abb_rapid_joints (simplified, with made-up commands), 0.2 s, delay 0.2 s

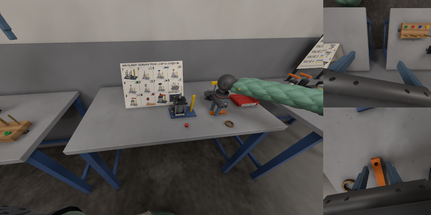R joints 89 57 -94 114 -93 86 -46, 700 -281 23, -1 0 -100, 97 23 -1, 45. L joints 12 121 2 100 123 -98 10, 546 656 448, 0 0 -100, 0 100 0, 110. Torso joints 574. Base. Camera 144 11 503, 76 8 -65, 10 -99 0
T_ROB_R: MoveAbsJ [88.9,57.5,-94.1,114.3,-92.7,85.7,-46.1], v10, fine, tool0;
T_ROB_R: g_MoveTo 44.8;
T_ROB_L: MoveAbsJ [12.0,121.0,2.2,99.8,122.9,-98.5,9.7], v10, fine, tool0;
T_ROB_L: g_MoveTo 110.0;
Set_torso [574.2];
Set_base [0.0,0.0,0.0];

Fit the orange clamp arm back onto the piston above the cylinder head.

T_ROB_R: MoveAbsJ [88.3,57.4,-94.3,114.2,-93.3,85.2,-46.1], v20, fine, tool0;
T_ROB_L: MoveAbsJ [12.1,121.0,2.2,99.8,122.9,-98.5,9.7], v10, fine, tool0;
